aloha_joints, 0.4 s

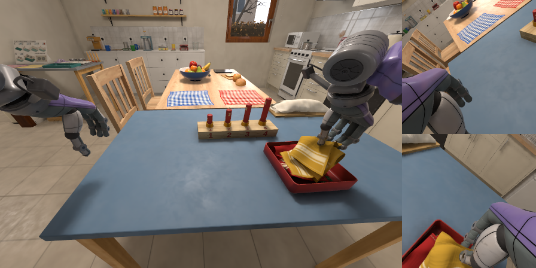R joints 162 61 -113 105 -100 108 -59, 522 -366 97, -1 13 -99, 9 -99 -13, 1, tips 17 39 123, 22 55 126, 3 54 125, -13 49 122. L joints 150 70 -90 123 77 -79 53, 524 248 123, 0 0 -100, -100 2 0, 60, tips 15 -10 124, 21 -84 126, 4 -84 125, -13 -85 121. Torso joints 200. Base. Camera 235 -5 336, 82 -4 -57, -5 -100 0
[2.614, 1.228, -1.576, 2.147, 1.340, -1.381, 0.924, 0.62, 0.015, -0.010, 0.124, 0.021, -0.084, 0.126, 0.004, -0.084, 0.125, -0.013, -0.085, 0.121, 2.823, 1.073, -1.975, 1.829, -1.738, 1.883, -1.034, 0.01, 0.017, 0.039, 0.123, 0.022, 0.055, 0.126, 0.003, 0.054, 0.125, -0.013, 0.049, 0.122, 0.200, 0.000, 0.000, 0.000]

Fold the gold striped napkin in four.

[2.613, 1.229, -1.576, 2.147, 1.340, -1.380, 0.924, 0.62, 0.015, -0.010, 0.124, 0.021, -0.084, 0.125, 0.004, -0.084, 0.126, -0.013, -0.085, 0.121, 2.858, 0.981, -1.937, 1.817, -1.697, 1.979, -0.974, 0.00, 0.017, 0.052, 0.118, 0.020, 0.044, 0.122, 0.004, 0.051, 0.123, -0.013, 0.050, 0.122, 0.200, 0.000, 0.000, 0.000]
